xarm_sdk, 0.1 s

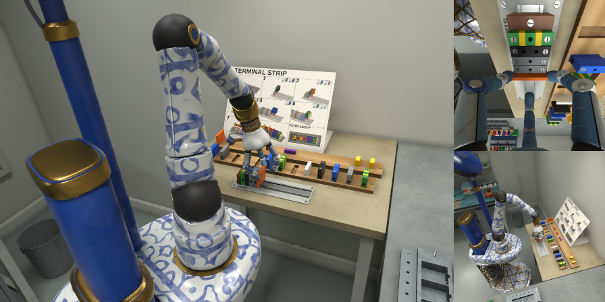R 397 97 68, 9 -25 -96, 98 -16 13, 50, tips 0 -38 147, 34 22 146, -18 11 143. Base. Camera -259 -495 675, 56 65 -51, 72 -68 -9
arm.set_servo_cartesian([397.4, 96.8, 67.7, 172.3, 13.2, 79.2])
arm.set_gripper_position(299)
arm.move_thumb(0.0, -37.7, 146.6)
arm.move_index(33.9, 21.5, 146.5)
arm.move_middle(-18.1, 10.6, 142.6)
base.move(0.0, 0.0, 0.0)

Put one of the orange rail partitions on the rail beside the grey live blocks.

arm.set_servo_cartesian([397.4, 97.0, 67.4, 172.3, 13.2, 79.2])
arm.set_gripper_position(208)
arm.move_thumb(0.0, -25.4, 143.5)
arm.move_index(22.9, 5.5, 141.7)
arm.move_middle(-17.6, 10.4, 142.4)
base.move(0.1, 0.0, 0.0)
